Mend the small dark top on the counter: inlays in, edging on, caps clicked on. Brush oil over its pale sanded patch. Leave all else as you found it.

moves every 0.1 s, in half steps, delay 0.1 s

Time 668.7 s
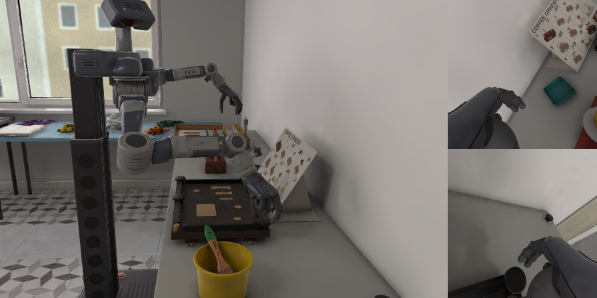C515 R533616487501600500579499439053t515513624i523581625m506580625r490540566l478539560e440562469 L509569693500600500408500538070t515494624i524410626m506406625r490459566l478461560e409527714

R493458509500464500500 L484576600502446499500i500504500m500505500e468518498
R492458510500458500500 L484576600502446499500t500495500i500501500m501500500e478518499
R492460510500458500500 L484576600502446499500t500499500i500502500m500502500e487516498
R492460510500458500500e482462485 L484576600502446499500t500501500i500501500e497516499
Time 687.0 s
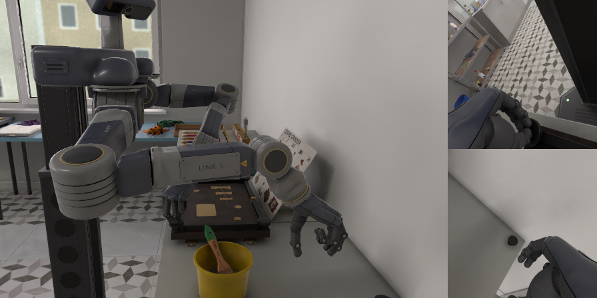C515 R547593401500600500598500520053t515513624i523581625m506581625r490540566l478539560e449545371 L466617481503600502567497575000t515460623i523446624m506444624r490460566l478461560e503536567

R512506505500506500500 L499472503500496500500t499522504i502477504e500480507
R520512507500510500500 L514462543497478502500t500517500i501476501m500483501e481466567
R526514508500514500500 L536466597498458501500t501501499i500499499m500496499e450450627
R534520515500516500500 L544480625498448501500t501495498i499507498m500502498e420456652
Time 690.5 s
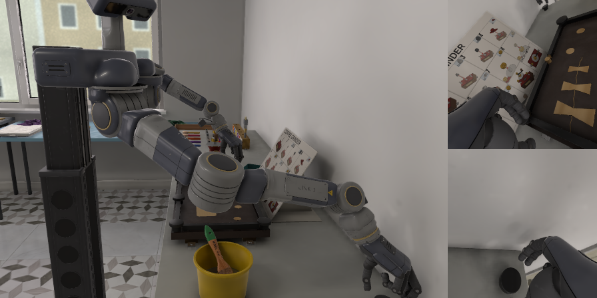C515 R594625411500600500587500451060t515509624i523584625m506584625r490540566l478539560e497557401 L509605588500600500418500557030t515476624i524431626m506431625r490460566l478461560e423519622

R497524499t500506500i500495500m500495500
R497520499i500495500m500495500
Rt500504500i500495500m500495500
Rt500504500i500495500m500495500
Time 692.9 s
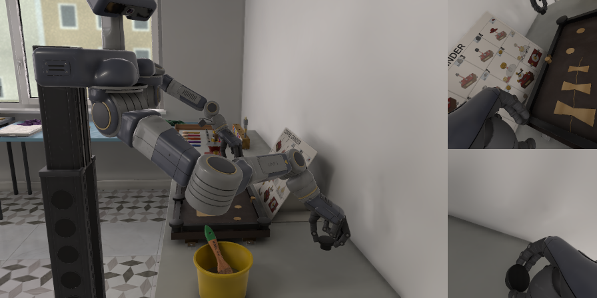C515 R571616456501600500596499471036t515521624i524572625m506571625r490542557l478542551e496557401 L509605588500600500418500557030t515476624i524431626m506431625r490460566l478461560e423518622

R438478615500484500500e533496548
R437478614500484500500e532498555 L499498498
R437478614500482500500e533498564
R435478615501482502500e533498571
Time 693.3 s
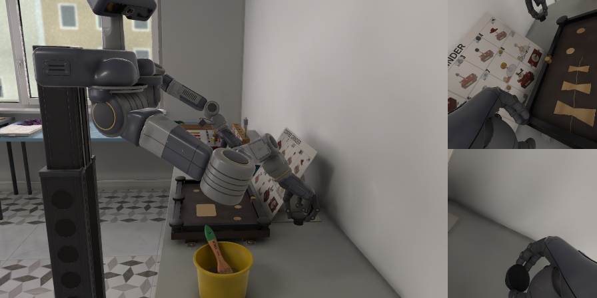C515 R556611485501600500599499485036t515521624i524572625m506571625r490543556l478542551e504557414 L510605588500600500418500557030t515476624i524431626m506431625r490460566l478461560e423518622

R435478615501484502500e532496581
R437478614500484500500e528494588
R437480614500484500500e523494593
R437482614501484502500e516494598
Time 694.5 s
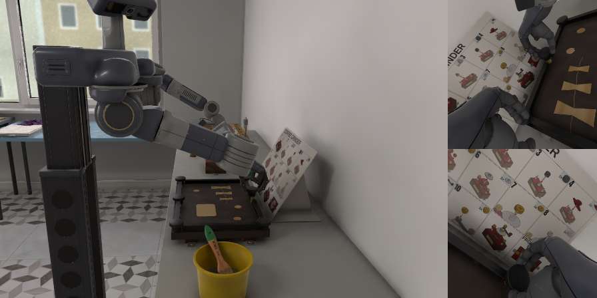C515 R529614536500600500600500510036t515521624i524572625m506571625r490543556l478542551e509558455 L510605588500600500418500557030t515476624i524431626m506431625r490460566l478461560e423518622

hold
hold
hold
hold
R500496496
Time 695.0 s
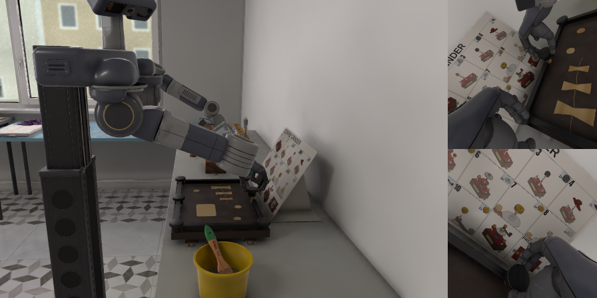C515 R529614536500600500600500510036t515521624i524572625m506571625r490543556l478542551e509558455 L510605588500600500418500557030t515476624i524431626m506431625r490460566l478461560e423518622

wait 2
R497498499
hold
R501502497
R505506497
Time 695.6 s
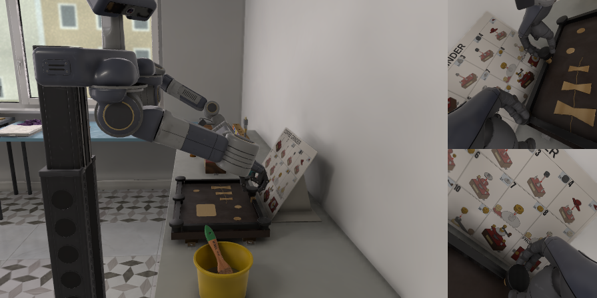C515 R530614536500600500600500510036t515521624i524572625m506571625r490543556l478542551e509558454 L509605588500600500418500557030t515476624i524431626m506431625r490460566l478461560e423518622

R507510496
R502508496
R499508498
R499508498
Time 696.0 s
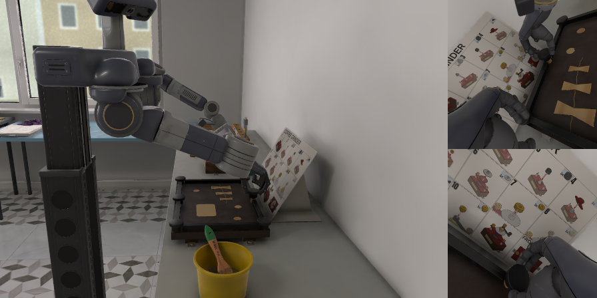C515 R531616535500600500600500510036t515521624i524572625m506571625r490543556l478542551e509559454 L510605588500600500418500557030t515476624i524431626m506431625r490460566l478461560e423518622

R499508498
R499508498
R497508499
hold
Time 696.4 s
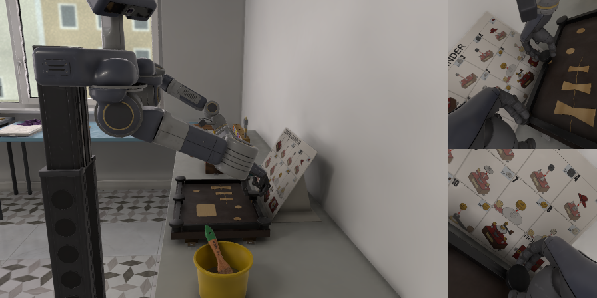C515 R531618535500600500600500510036t515521624i524572625m506571625r490543556l478542551e508560454 L509605588500600500418500557030t515476624i524431626m506431625r490460566l478461560e423518622

hold
hold
R499504498t503536488i498481495m500483494
R499510498t504537486i498480494m500482493
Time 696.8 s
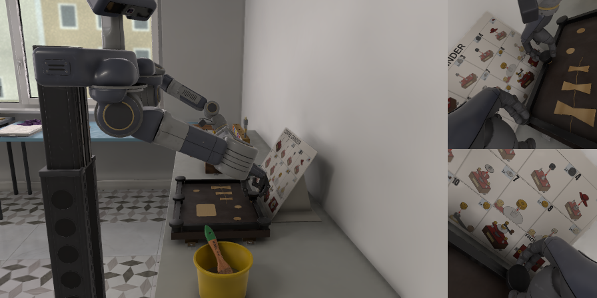C515 R531618535500600500600500510036t514521624i524572625m506571625r490543556l478542551e508560454 L510605588500600500418500557030t515476624i524431626m506431625r490460566l478461560e423518622

R496514498t504538486
R496516498t505538486e499502503
R496516498
R496518498
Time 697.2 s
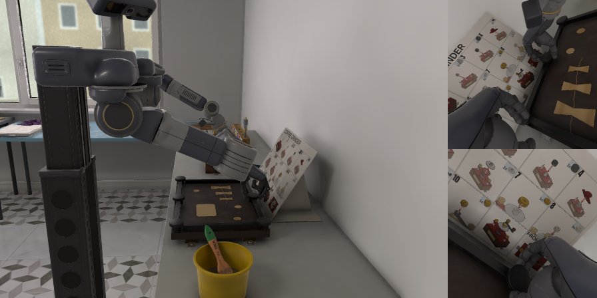C515 R531620535501600501600499510035t513521624i524571625m506571625r490543556l478542551e508561454 L509605588500600500418500557030t515476624i524431626m506431625r490460566l478461560e423518622

R496518498499500503500
hold
hold
R496508498500500500500t503520495i498490498m500490497
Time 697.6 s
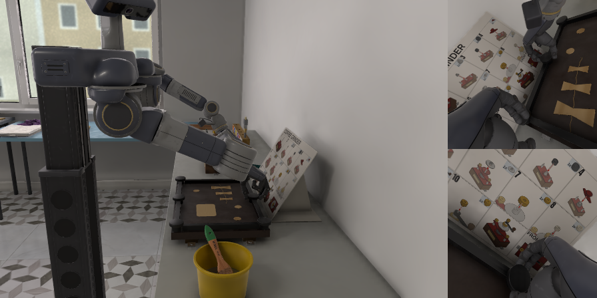C515 R531621535501600501600499510035t513521624i524571625m506571625r490543556l478542551e508561454 L509605588500600500418500557030t515476624i524431626m506431625r490460566l478461560e423518622

R497500499t500501500i500500501m500500501
R497500499t500499500i500501500m500501500
Rt500498500i500503500m500503500
Rt501498500i500504500m500504500
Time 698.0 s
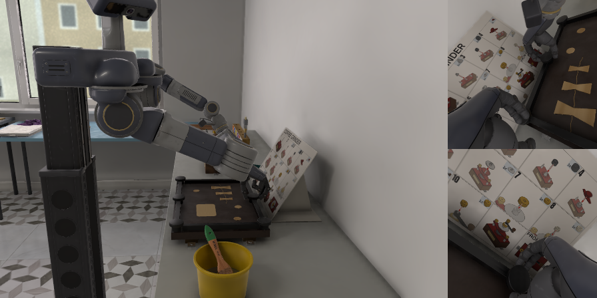C515 R531620535501600501600499509041t512518624i524573625m506573625r490543556l478542551e508561454 L510606588500600500418500557030t515476624i524431626m506431625r490460566l478461560e423518622

Rt501493500i500508500m500508500r500499502l500499501
Rt502494500i500506500r500498505l501498505
Rt502497500m500504500r500499504l500499503
Rr500497504l501498503
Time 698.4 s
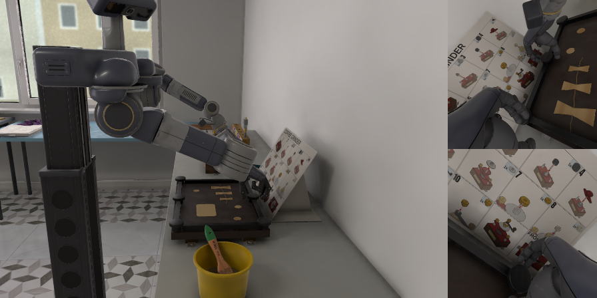C515 R531621536501600501600499510053t514512624i524580625m506581625r490542560l478540555e508561454 L509605588500600500418500557030t515476624i524431626m506431625r490460566l478461560e423518622

Rr500498504l501498503
R498496497502500499500t500506500i500496500m500496500r500499505l501499505
R498482492503498501500i500495500m500495500
R495470480502494503500t500505500i500495500m500495500
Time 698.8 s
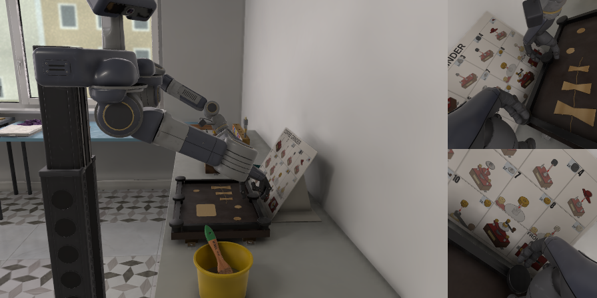C515 R531619535500600502599499510046t515516624i524577625m506578625r490540565l479539559e508561453 L510605588500600500418500557030t515476624i524431626m506431625r490460566l478461560e423518622

R492468447505482509500t500504500i500495500m500495500e509490425
R489474414510472513500t500504500e501494372
R485480388513464518500t501508499i499495499m500496499r500500499l500500499e483496341
R484488377513460522500t500501500i500499500m500499500r500500501l501500500e461494335
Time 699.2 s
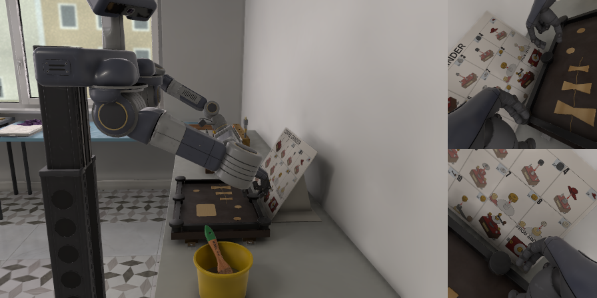C515 R528614519490599507595508529035t515522624i524572625m506572625r490540566l479539559e508559428 L510605588500600500418500557030t515476624i524431626m506431625r490460566l478461560e423518622

R483492376510460524500i500501500l501500500e445488347
R481494377507460524500r500500501l500500501e435480366
R482496378505460525500e434474388
R484496377504462526500
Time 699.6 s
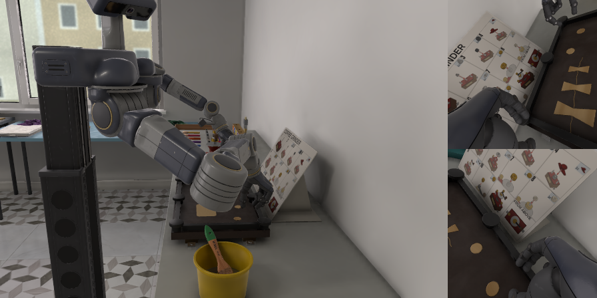C515 R523613492470595507580521556036t515521624i524572625m506572625r490540566l479539560e494556398 L509605588500600500418500557030t515476624i524431626m506431625r490460566l478461560e423519622

R484496377501462525500
R483496380498462524500
R483496389495466524500
R487496403496470521500e478486478
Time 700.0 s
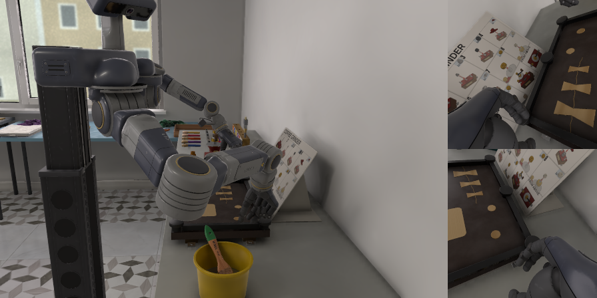C515 R518612466453588496557534575036t515521624i524572625m506572625r490540567l479539560e482553386 L509605588500600500418500557030t515476624i524431626m506431625r490460566l478461560e423519622

R490498427496478516500e491486489
R493498453495486512500e500488496
R496500477497492506500
hold
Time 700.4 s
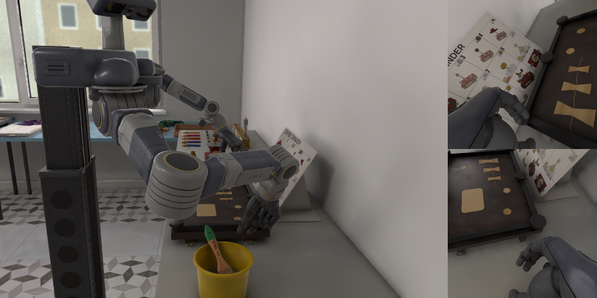C515 R517611454446584489545540580036t515521624i524572625m506572625r490540567l479539560e480551384 L510605588500600500418500557030t515476624i524431626m506431625r490460566l478461560e423518622

hold
R497498499
hold
R497492499e500496500 L497492499e503494501
R500482500e501484502 L497482499e503482501
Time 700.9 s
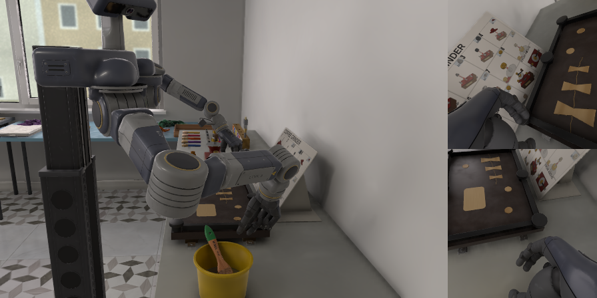C515 R516611454446583488544540580036t515521624i524572625m506572625r490540567l479539560e480550384 L509605588500600500418500557030t515476624i524431626m506431625r490460566l478461560e423518622

R500470500e501470502 L497468499e503470501
R497460499e500460500 L497458499e503460501
R497450499e500454500 L499450498e502454499
R497442499e502450499 L499442498e499450498
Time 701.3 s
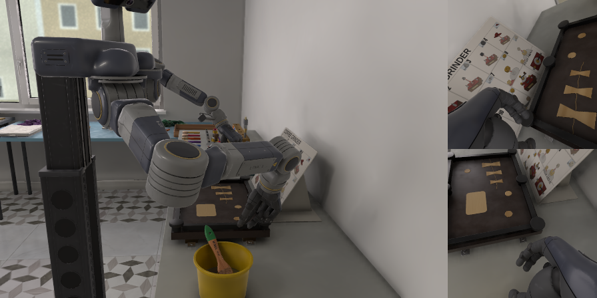C515 R516603454446583488544540580036t515521624i524572625m506572625r490540567l479539560e480542384 L509598588500600500418500557030t515476624i524431626m506431625r490460566l478461560e423509622

R497450499e502456499 L497450499e500456500
R497460499e500460500 L498460501e503462501
R499458498e501460502 L500458500e503460501
R499456498e501458502 L499456498e503458501
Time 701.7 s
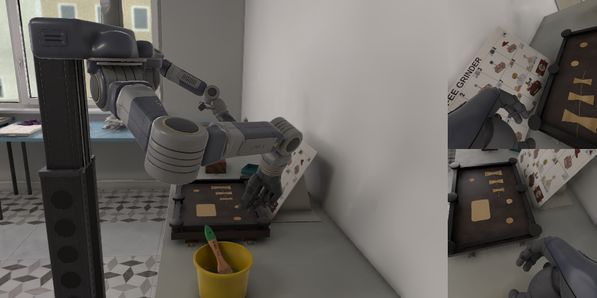C515 R516594454446583488544540580036t515521624i524572625m506572625r490540567l479539560e480535383 L509588588500600500418500557030t515476624i524431626m506431625r490460566l478461560e422502622

R497458499e501458502 L497456499e503458501
R497456499e501456502 L497456499e503458501
R497454499e503456501 L497456499e503456501
R498456501e503458501 L497456499e503458501
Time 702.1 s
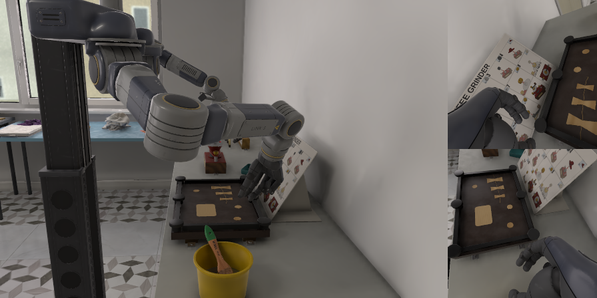C515 R516584454446583488544540580036t515521624i524572625m506572625r490540567l479539560e480525383 L510578588500600500418500557030t515476624i524431626m506431625r490460566l478461560e422492622

R498458501e501458502 L499458498e503460501
R499458498e500458500 L499456498e503458501
R499462498e500460500 L497460499e503460501
R497470499e501464502 L497470499e505466501
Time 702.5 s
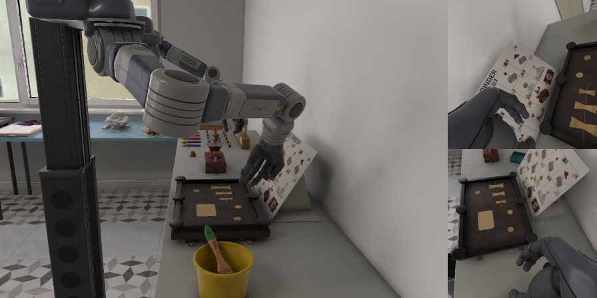C515 R517575455446583488544540580036t515521624i524572625m506572625r490540567l479539560e480516384 L510569588500600500418500557030t515476624i524431626m506431625r490460566l478461560e422483622

R497484499e501478502 L497484499e505480501
Re500492500
hold
hold
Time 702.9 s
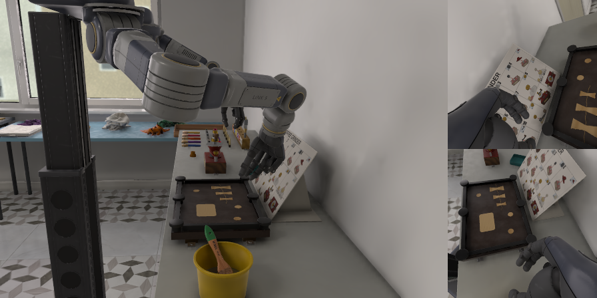C515 R516571455446583488544540580036t515521624i524572625m506572625r490540567l479539560e480511384 L509565588500600500418500557030t515476624i524431626m506431625r490460566l478461560e423478622

hold
hold
B500502500
B500508500
B500518500
